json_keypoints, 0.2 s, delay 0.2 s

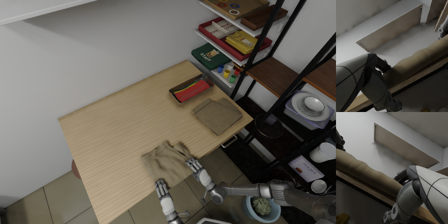R 558 -111 -19, 90 14 -41, 41 -1 91, 71, tips 12 7 134, 25 95 135, 7 95 135, -11 95 131. L 560 91 -21, 90 -16 -40, -41 1 -91, 72, tips 11 -7 134, 24 -95 136, 7 -95 136, -12 -95 132. Base. Camera 366 203 1087, 45 -33 -83, -57 -82 2
{"right": {"points": [449.9, -127.1, 29.4, 539.7, -110.5, -60.9, 577.1, -111.0, 22.4], "thumb": [11.5, 7.5, 133.9], "index": [24.7, 95.1, 135.2], "middle": [6.5, 94.8, 135.1], "ring": [-11.1, 95.5, 131.3]}, "left": {"points": [452.2, 110.7, 28.0, 541.5, 91.5, -62.3, 578.9, 91.0, 21.2], "thumb": [11.5, -7.2, 134.1], "index": [24.2, -94.6, 135.8], "middle": [7.0, -95.2, 135.6], "ring": [-11.7, -95.1, 131.6]}, "base": [0.0, 0.0, 0.000]}

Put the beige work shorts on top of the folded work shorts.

{"right": {"points": [441.6, -126.8, 29.8, 531.4, -110.2, -60.4, 568.7, -110.7, 22.6], "thumb": [11.3, 7.8, 133.8], "index": [24.6, 93.8, 135.3], "middle": [6.5, 93.9, 135.0], "ring": [-11.2, 94.3, 131.3]}, "left": {"points": [444.4, 110.4, 28.4, 533.9, 91.1, -61.4, 571.0, 90.6, 21.3], "thumb": [11.1, -7.4, 134.1], "index": [25.2, -93.5, 134.8], "middle": [6.0, -94.2, 135.6], "ring": [-11.7, -95.2, 131.6]}}
